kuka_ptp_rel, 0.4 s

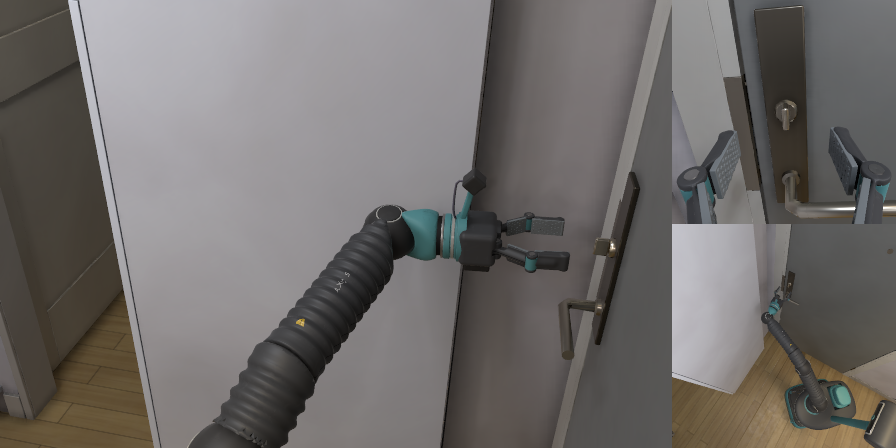R joints 65 36 40 -88 69 79, 174 -751 1062, -69 -72 5, -72 69 -3, 74. Torso joints 153. Camera -330 -73 1557, 73 -46 -51, -53 -85 0

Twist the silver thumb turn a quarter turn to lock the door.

PTP_REL {A1 -5.91, A2 -4.73, A3 8.46, A4 -2.44, A5 5.57, A6 3.98}
GRIP(95.8)
